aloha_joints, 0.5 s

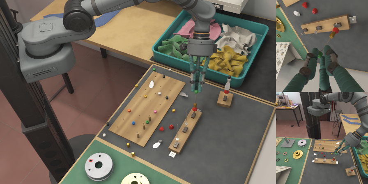R joints 9 4 67 68 -59 74 15, 587 -273 982, -29 -50 -82, 33 75 -58, 16. Torso joints 905. Base. Camera 185 -996 1908, 14 64 -75, 95 -31 -9
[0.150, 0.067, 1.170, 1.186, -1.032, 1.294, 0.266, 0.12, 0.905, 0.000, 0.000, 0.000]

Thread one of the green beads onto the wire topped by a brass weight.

[0.149, 0.068, 1.199, 1.187, -1.032, 1.264, 0.297, 0.08, 0.905, 0.000, 0.000, 0.000]
